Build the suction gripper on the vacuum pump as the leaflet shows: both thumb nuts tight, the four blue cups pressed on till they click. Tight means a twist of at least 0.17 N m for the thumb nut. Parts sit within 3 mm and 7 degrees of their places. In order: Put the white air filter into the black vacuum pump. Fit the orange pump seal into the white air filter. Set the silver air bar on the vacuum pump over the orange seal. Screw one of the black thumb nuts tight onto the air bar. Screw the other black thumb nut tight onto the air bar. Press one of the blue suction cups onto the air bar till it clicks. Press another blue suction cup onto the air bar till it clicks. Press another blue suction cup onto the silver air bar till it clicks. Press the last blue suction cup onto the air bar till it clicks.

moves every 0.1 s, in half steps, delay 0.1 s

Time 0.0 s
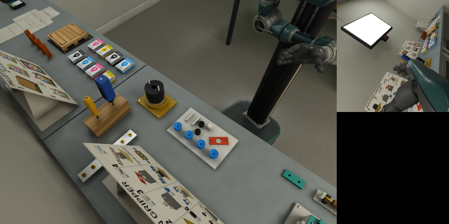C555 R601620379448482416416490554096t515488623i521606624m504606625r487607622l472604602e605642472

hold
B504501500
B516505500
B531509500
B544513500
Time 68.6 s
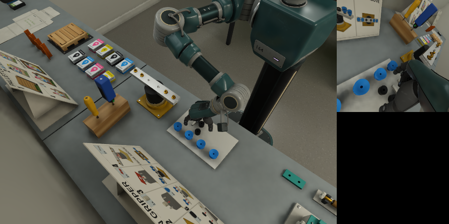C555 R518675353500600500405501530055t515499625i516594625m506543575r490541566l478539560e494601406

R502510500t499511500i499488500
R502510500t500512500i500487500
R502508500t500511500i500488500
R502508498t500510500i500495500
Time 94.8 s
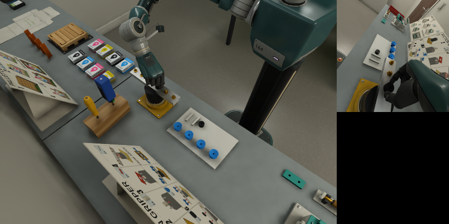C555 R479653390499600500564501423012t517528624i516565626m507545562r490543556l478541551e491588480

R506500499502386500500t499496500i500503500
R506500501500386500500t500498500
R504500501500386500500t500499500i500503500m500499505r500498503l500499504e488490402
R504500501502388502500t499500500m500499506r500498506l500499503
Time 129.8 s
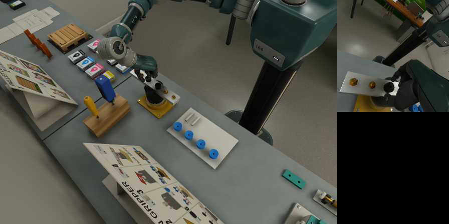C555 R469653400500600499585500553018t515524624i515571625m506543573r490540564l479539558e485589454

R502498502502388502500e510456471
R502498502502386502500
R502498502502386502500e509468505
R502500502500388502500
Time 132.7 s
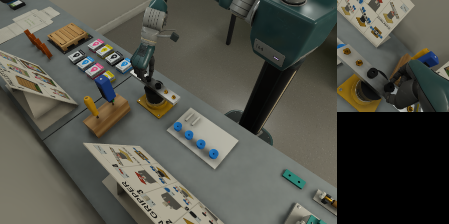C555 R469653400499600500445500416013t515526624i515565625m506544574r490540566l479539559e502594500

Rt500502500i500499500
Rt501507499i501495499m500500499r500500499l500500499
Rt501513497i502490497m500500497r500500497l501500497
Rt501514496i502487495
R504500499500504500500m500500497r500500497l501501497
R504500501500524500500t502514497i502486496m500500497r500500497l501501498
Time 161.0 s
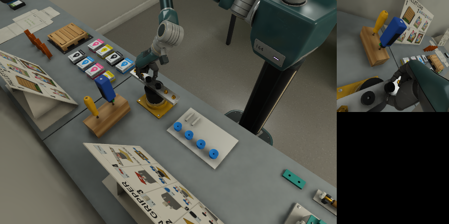C555 R469654401501600501400501493018t515524624i515570626m507543574r490540566l479539559e493583480

R502496498498396502500
R500496498498428502500
hold
R500500500498494500500
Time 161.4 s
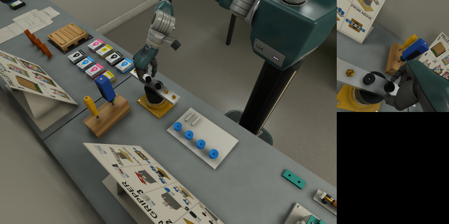C555 R469654401499600501421500438018t515524624i515570626m507543574r490540566l479539559e500592496

hold
R502500500
Rt500504500i500495500
R502500500t500505500i500494500
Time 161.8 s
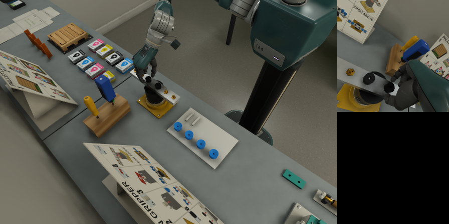C555 R469654401499600500422499438018t515524624i515570626m507543574r490540566l479539559e501593497

Ri500494500
R502500500t500504500i500494500
R502500498500508500500t500504500i500494500
R502500498500530500500t500503499i500495498
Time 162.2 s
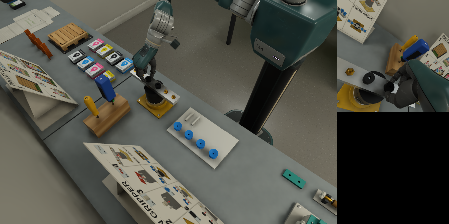C555 R469654401499600500421499438010t515528624i515564626m507543574r490540566l479539559e501593497

R502500500500550498500t502515495i503484494m500500498r500500498l500501498
R502500500502560500500t503526490i505474489m500500497r500500497l501500497
R504500501502560500500t505530488i505471487m500500497l501501497
R504498501502560500500t506530488m500500497r500500497l501501497
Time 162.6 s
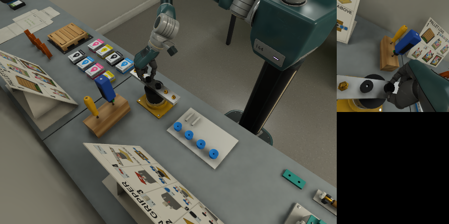C555 R468654400500600500406500467008t512530624i515561625m507543572r490540564l479539557e497590492

R504498502500560500500t508530488m500500497r500500497
R504500501500562500500m500500497r500500497l500500498e477476441
R504500501502562500500t511529489i503472487m500500497r500500497l500500498
R504498501502562500500
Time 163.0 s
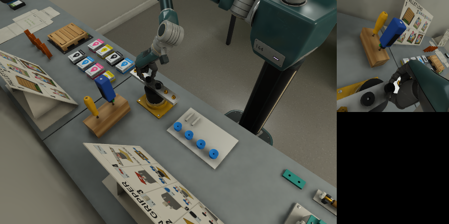C555 R468654401500600500400500508006t509531623i518561625m507543568r490540560l479540554e492587481

R504498501502560500500t514530488m500500497r500501497l500501498
R506500503500560498500
R504498499500552500500
R503498494500530500500t514529488i505474488m500501498r499501499l500501499
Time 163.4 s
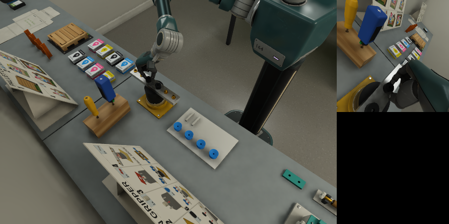C555 R469654402500600500412500548005t510531623i516560625m507543565r490541557l479541552e489584470

hold
R502498496498502500500
Rt517529488m500501499r500501499
R503498494
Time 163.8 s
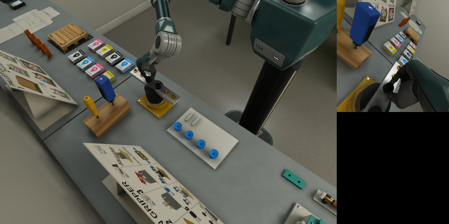C555 R469654402499600500417499555005t508532623i516560625m507544563r490542557l478542551e488584466

hold
R503498494500508500500
R503498494500516500500t519529488i505475489
R503498494498522500500
R503498494498524500500
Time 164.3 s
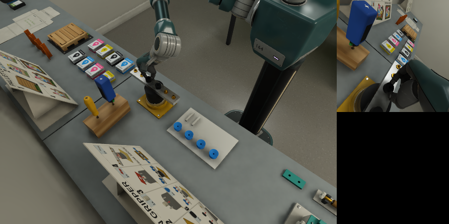C555 R469654402500600501421499561006t509532623i516560625m507545563r490543556l478542551e488584465

R503498494498518500500
Rt520530487
hold
hold
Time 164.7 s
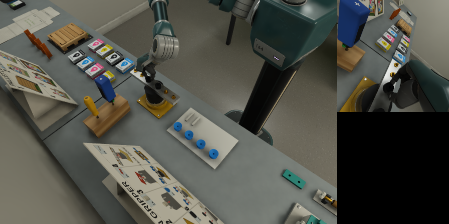C555 R469654402500600501427499569006t509532623i516560625m507545563r490543556l478542551e487584463

Rt513519494i502485494
R499496492t502503499i500497499
Rt500499500i500501500
R501494494t501498500i500501500
R502492496t502498500i500501500
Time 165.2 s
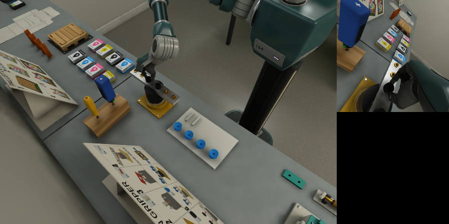C555 R469654401500600501427499569008t507531623i515562625m507545563r490543556l478542551e487584462

R502488498t502498500i500501499
R502478498500496500500t504493501i500506500m500499503r500499502l500499502
R504470497502492500500t506487501i500514500r500499504l501498503
R509462489504482501500t505489501m500499507r500497505l501497504e507474505
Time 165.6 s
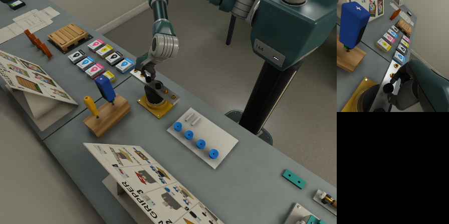C555 R469652401500600500427500568013t509527623i515565625m507545563r490542557l478542552e487583463

R517462480504470501500i500507500m500499507r500499506l501499505
R526470469506462501500m499500507
R531482462506462501500t501500500r500501503l500500503
R534492456506462501500r500500502
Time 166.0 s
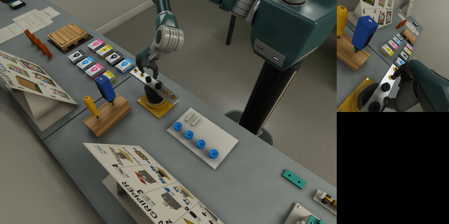C555 R471645397499600503416498554029t514516624i515577625m507543572r490540563l479539557e489579462

R534496454506462503500m500500501r500500502l500500502
R534500456508460503500
R534502456506460501500r500500501
R536506456506462501500
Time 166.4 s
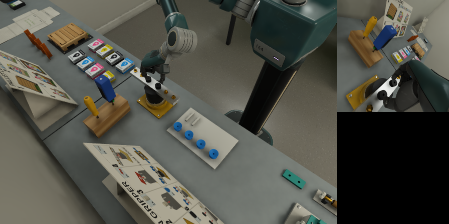C555 R477644389496600508405494530029t515516624i515577625m506544574r490541566l479539560e488577456

R536506456506462501500
R536508456506462501500
R534508456506462501500
R534510458506462501500
